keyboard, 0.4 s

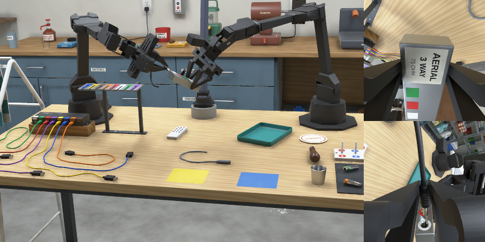R -70 356 1724, 74 50 44, 55 -83 2, 9. L 10 407 1695, -66 75 -9, 40 24 -89, 39. Camera 627, -1 30 95, 100 4 0

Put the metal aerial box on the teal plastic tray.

R> d5 f3 s11 x5 L> d1 s1 x5
